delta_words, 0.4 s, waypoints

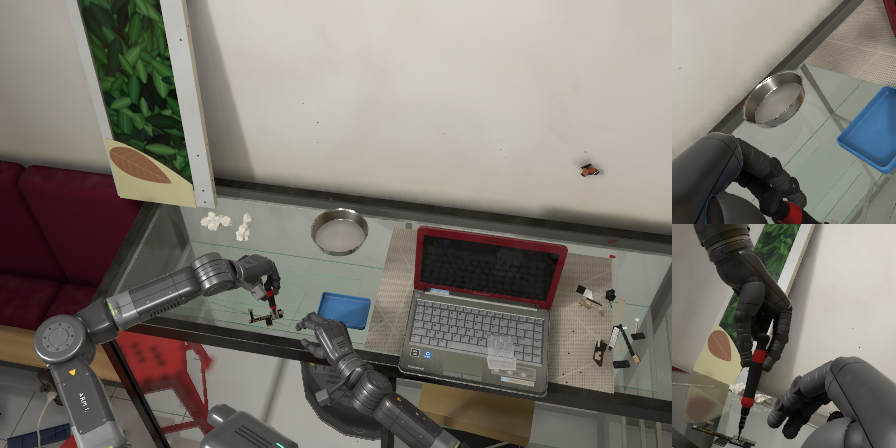R -134 1371 887, -62 57 53, -12 -74 66, 20, tips 15 29 125, 24 64 126, 6 64 125, -10 40 66, -21 39 60. L -216 1312 965, 11 99 3, -52 8 -85, 7, tips 14 -35 124, 27 -58 126, 6 -56 125, -10 -43 56, -22 -42 51. Camera 1422, -3 75 66, 100 5 0

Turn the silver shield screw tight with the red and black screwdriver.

R right 0 tipaway 0 close 1t500500500i500500500m501500500r500500501l501500500 L down 3 away 1 tipaway 0 close 7t508480492i493518492m500503498l500500500
